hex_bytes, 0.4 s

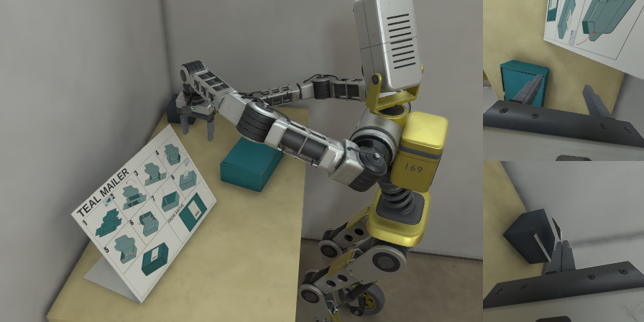R -158 830 1492, -90 7 42, -7 -100 1, 0. L -136 748 1098, 0 100 0, -91 0 42, 79. Base. Camera 960, 0 62 79, 100 0 0

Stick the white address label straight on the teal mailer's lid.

9E59264827FE6CC819FFF80080080080080080047D800800800
